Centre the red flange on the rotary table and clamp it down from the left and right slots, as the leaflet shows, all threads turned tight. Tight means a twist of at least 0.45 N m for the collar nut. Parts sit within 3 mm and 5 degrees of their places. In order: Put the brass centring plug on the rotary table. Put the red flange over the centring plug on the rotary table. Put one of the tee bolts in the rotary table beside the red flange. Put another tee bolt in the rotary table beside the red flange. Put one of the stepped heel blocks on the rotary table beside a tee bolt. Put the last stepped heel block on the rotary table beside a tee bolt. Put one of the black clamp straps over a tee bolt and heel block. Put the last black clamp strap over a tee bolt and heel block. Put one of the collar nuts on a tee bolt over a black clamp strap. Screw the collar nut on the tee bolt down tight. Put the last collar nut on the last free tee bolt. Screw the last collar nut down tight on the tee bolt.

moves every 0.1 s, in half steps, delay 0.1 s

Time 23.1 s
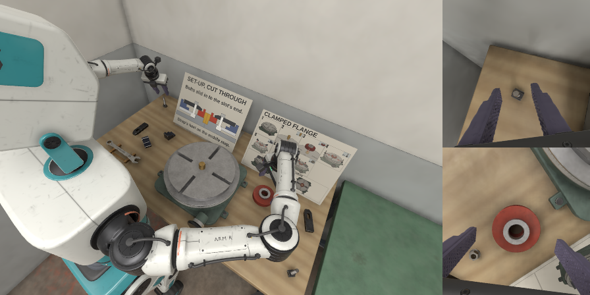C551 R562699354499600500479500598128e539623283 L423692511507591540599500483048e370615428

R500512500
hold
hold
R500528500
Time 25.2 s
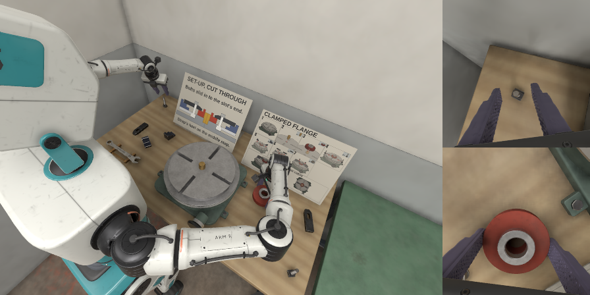C551 R562715354500600499479500598099e539630285 L423692511507591540599500483048e370615428

R475370510502492501500e501454491
R457376515501486498500e500454493
R438394519501482498500e499464502
R420414525500476500500e497468512
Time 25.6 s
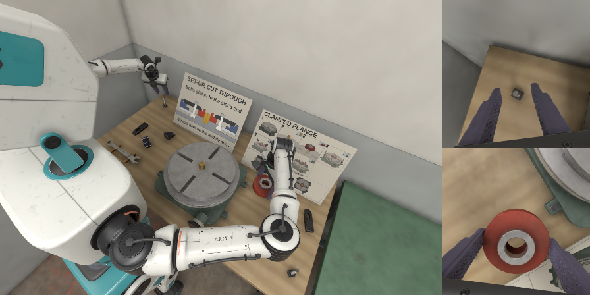C551 R557692356500600500473500596099e539621283 L423692511507591540599500483048e370615428

R406430528502472501500e496474517
R397448531502468501500e495476523
R392462531500466500500e493478533
R390474532500466500500e492486542
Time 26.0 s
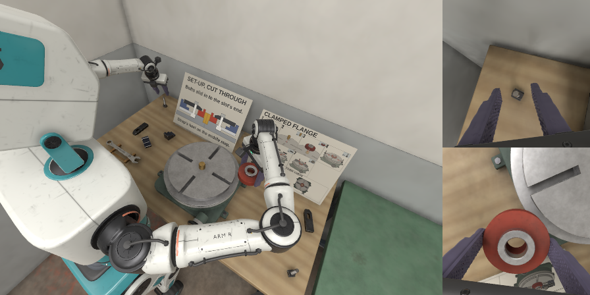C551 R538679362500600501454500589099e538616286 L423692511507591540599500483048e370615428

R390482532500466500500e489492550
R390486532500466500500e486492555
R390486532500466500500e482486557
R390486532502466501500e477484561
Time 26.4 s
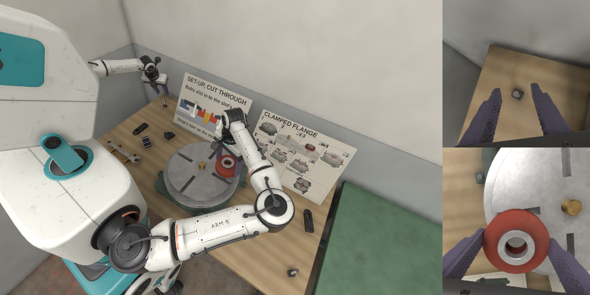C551 R514676368501600500433501574099e536614297 L423692511507591540599500483048e370615428

R395490530502468501500e473490564
R421504523500476500500e478504553
R451518514500486500500e487508532
R481514504499494502500e495506511
